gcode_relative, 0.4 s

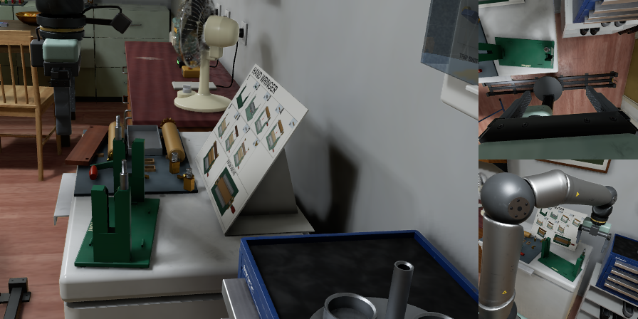R 423 -186 292, 0 0 -100, 0 -100 0, 110. Base. Camera 489 -1087 563, 21 91 -36, 98 -21 6

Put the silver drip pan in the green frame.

M100 (base) -0.1 10.0 0.0
